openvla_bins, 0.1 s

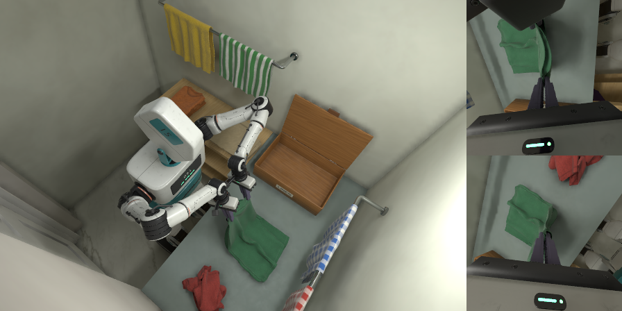R -13 295 1311, 21 65 73, -91 -14 39, 4. L 68 202 1371, 21 65 73, -77 -34 53, 5. Base. Camera 2303, 5 -51 -86

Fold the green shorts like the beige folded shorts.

122 128 137 127 126 126 2 122 127 137 128 128 128 0 128 128 128
